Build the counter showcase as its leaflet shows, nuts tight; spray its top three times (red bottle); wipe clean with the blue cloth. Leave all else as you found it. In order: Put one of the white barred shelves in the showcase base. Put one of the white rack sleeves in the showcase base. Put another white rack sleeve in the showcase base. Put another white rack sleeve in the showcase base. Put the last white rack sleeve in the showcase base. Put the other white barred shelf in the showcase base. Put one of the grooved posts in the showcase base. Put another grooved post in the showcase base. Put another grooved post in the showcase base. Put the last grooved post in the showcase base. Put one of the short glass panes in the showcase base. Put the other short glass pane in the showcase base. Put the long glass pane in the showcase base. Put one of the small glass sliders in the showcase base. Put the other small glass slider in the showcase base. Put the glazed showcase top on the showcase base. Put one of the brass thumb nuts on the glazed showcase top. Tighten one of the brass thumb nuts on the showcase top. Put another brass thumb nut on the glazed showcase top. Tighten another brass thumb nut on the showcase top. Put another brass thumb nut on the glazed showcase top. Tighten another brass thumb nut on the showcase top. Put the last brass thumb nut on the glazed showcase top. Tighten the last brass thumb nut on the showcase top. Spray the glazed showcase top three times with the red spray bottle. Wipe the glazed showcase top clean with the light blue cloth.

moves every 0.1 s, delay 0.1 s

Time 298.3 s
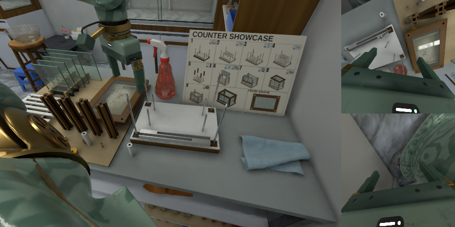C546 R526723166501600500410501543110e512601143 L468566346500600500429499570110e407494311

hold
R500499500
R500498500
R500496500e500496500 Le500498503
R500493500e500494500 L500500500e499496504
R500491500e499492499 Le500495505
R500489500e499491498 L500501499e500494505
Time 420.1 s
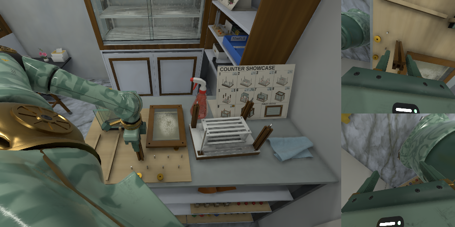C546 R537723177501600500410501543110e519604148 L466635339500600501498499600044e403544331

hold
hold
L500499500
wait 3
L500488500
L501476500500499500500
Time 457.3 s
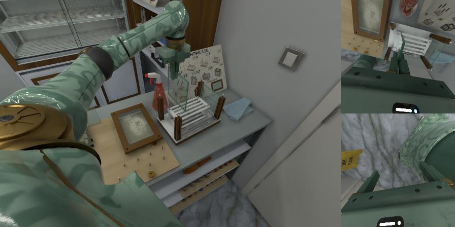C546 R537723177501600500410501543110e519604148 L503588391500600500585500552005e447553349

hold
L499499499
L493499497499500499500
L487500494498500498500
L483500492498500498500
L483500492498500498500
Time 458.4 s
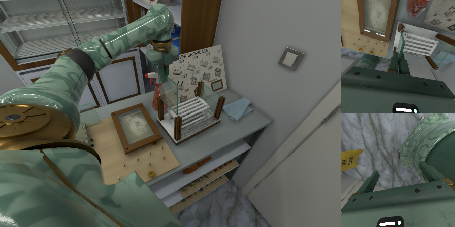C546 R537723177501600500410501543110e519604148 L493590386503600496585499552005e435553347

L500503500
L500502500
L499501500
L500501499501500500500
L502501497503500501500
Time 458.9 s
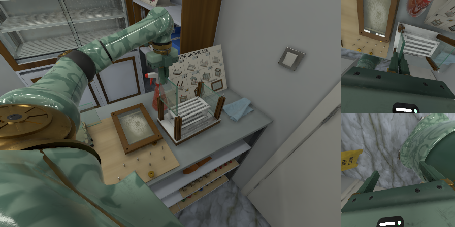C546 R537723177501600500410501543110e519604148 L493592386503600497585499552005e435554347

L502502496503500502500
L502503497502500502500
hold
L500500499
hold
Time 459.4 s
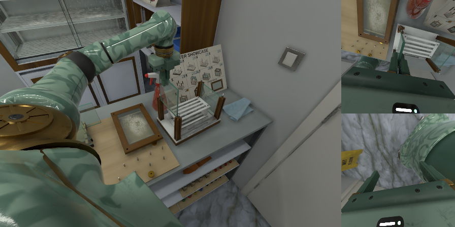C546 R537723177501600500410501543110e519604148 L494593385501600501585499552005e434554346

L500498499
L500499499
L500506499
L501514499
L501524499
L500531499
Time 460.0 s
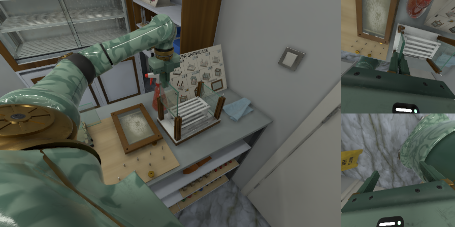C546 R537723177501600500410501543110e519605148 L494598385501600501585499552005e434557346

L500535499
L500536499
L500536499
L499534500
L499530499
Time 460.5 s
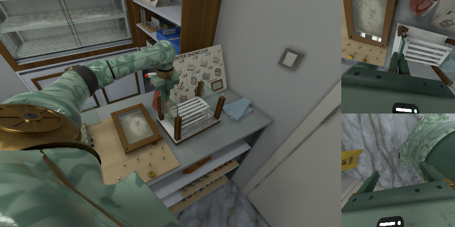C546 R537723177501600500410501543110e519604148 L494616385501600500585499552005e434564344

L500525499501500500500
L500517499
L500510499
hold
hold
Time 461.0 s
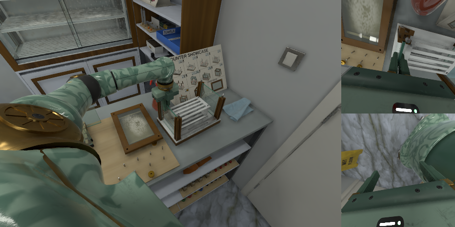C546 R537723177501600500410501543110e519605148 L494628385501600501585499552005e435569342

hold
L500503499500500500517
hold
hold
hold
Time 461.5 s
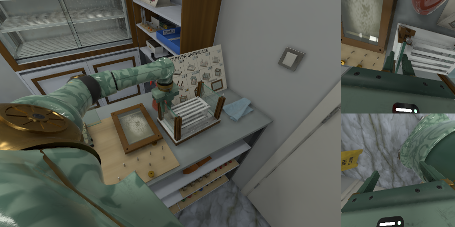C546 R537723177501600500410501543110e519605149 L494629385501600501585499552022e435569342

L500491500
L500477500
L495466500500498500500
L486461499500495500500
L472467498500490500500
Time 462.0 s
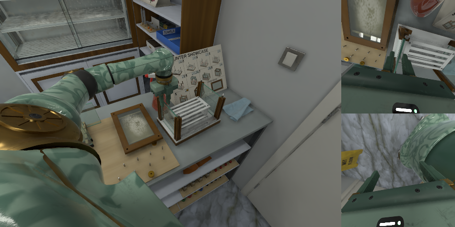C546 R537723177501600500410501543110e519604148 L492618385501600501584498554022e433566343

L457482498499485500500
L448492497499482500500
L446494497499481500500
L446494497499481500500
L446494497499481500500
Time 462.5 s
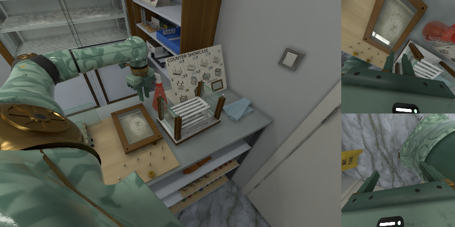C546 R537723177501600500410501543110e519604148 L468610384501600501564498577022e414552338

L445494496500481501500
L445494496500481501500
L446494497499481500500
L446493497499481500500
L446493497500482500500
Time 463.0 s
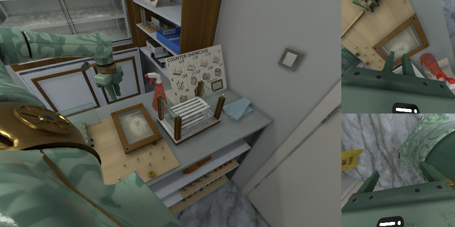C546 R537723177501600500410501543110e519605149 L438607382500600501532499595022e399532326

L446494497500482500500
L446494496500481500500
L447494496500481501500
L447494496500482501500
L447494496500482500500
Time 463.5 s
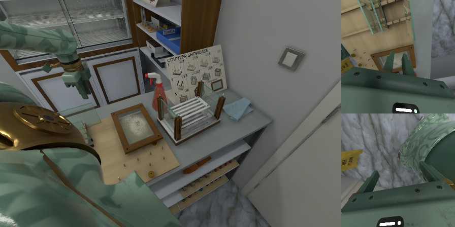C546 R537723177501600500410501543110e519605149 L408604381500600501496499600022e394520316

L447494497500481500500
L446494496499481501500
L448496496499482501500
L451501497500483501500
L463508498500487501500
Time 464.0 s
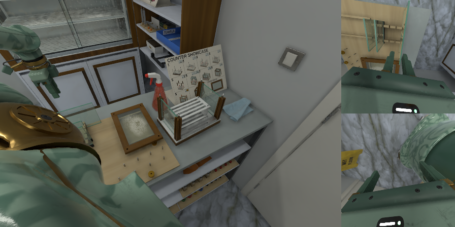C546 R537723177501600500410501543110e519605149 L379602379501600500462500592022e393520313

L482517499500494501500
L495516500
L500508500
hold
hold
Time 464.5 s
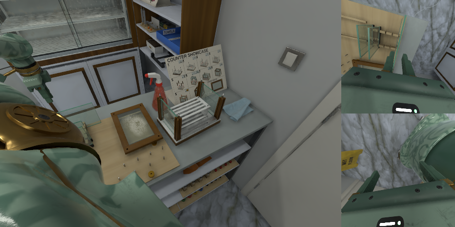C546 R537723177501600500410501543110e519604148 L371608379500600500454500589022e393525316

hold
hold
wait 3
L499512500500500499500
L499525501
L501533501
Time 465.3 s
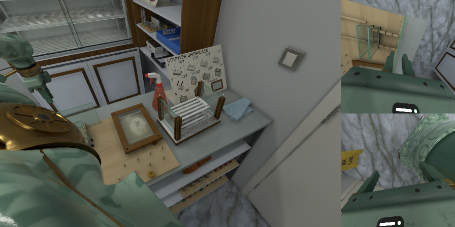C546 R537723178501600500410501543110e519605149 L371612379501600500454501589022e393528318

L500535500
L500536500
L500534500
L500526500
L500518500
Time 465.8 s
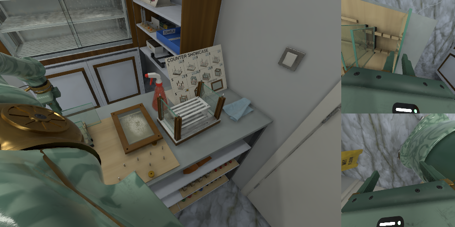C546 R537723177501600500410501543110e519604149 L371630379501600500454501589022e396537323

L500509500
hold
hold
L500499500501500500478
hold
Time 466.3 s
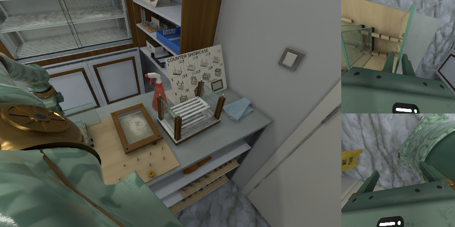C546 R537723177501600500410501543110e519604149 L371635379501600500454501589022e397540325

L500500500500500500500
hold
hold
hold
L501489500
L501476500
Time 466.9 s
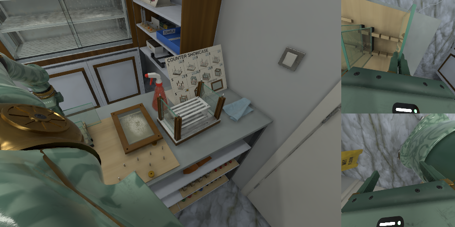C546 R537723177501600500410501543110e519605149 L371635379501600500453501588005e397540325

L500464499
L500455499
L500449499
L500447499
L501447500
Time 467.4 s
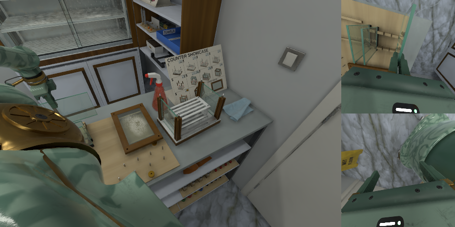C546 R537723177501600500410501543110e519604148 L371612379500600500454500589005e392526316

L501450500500499499500e496484488
L500460500e496492490
L500472500e498494494
L500485500e500495497
hold
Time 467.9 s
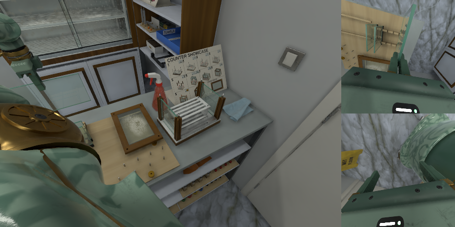C546 R537723177501600500410501543110e519604148 L371592379500600500453500589005e391520311

hold
hold
B502499502
B508496509
B516493518
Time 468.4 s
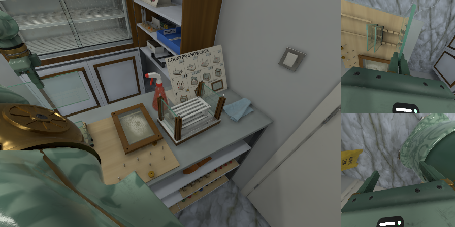C546 R538723177501600500410501543110e519604148 L371592379501600500453501588005e392520312

B523490527
B530487534
B534486538
B535486539
B534485538
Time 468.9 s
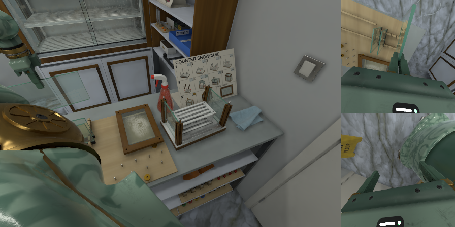C546 R537723177501600500410501543110e516604147 L371591379501600500453500588005e390520312

B532486535
B527489530
B519492522
B511495512
B506497506
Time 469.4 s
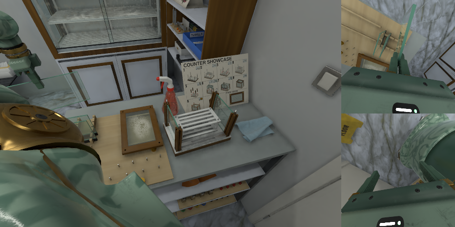C546 R537723177501600500410501543110e517604148 L371591379500600500453500588005e390520311

B508494510
B515488521
B524482531
B530478537
B533476541
